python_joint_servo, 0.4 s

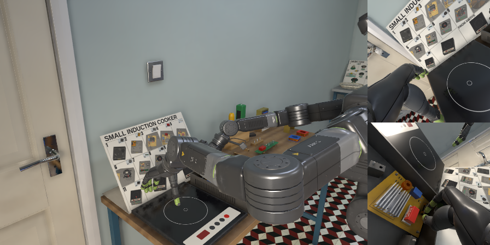R joints 73 -4 -84 50 86 -45 -48, 556 158 41, 25 2 -97, 1 100 2, 0, tips 15 36 124, 16 56 124, 7 44 74, -10 40 66, -21 39 59. L joints 54 87 -60 104 72 -47 24, 452 470 135, 1 0 -100, -100 -1 -1, 96, tips 15 12 123, 21 -106 124, 4 -106 125, -13 -107 122, -28 -104 102. Torso joints 286. Base. Camera -135 940 627, 69 -65 -32, -69 -72 -2
right.servo_j([1.269, -0.063, -1.464, 0.873, 1.507, -0.782, -0.839])
right.gripper.move(0.000)
right.move_thumb(0.015, 0.036, 0.124)
right.move_index(0.016, 0.056, 0.124)
right.move_middle(0.007, 0.044, 0.074)
right.move_ring(-0.010, 0.040, 0.066)
right.move_little(-0.021, 0.039, 0.059)
left.servo_j([0.937, 1.526, -1.041, 1.821, 1.257, -0.820, 0.411])
left.gripper.move(0.096)
left.move_thumb(0.015, 0.012, 0.123)
left.move_index(0.021, -0.106, 0.124)
left.move_middle(0.004, -0.106, 0.125)
left.move_ring(-0.013, -0.107, 0.122)
left.move_little(-0.028, -0.104, 0.102)
torso.move(0.286)
base.move(0.000, 0.000, 0.000)

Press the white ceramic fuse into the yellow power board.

right.servo_j([1.277, -0.049, -1.476, 0.908, 1.485, -0.784, -0.792])
right.gripper.move(0.005)
right.move_thumb(0.015, 0.036, 0.125)
right.move_index(0.014, 0.069, 0.127)
right.move_middle(0.007, 0.044, 0.073)
left.servo_j([0.938, 1.524, -1.040, 1.819, 1.259, -0.821, 0.409])
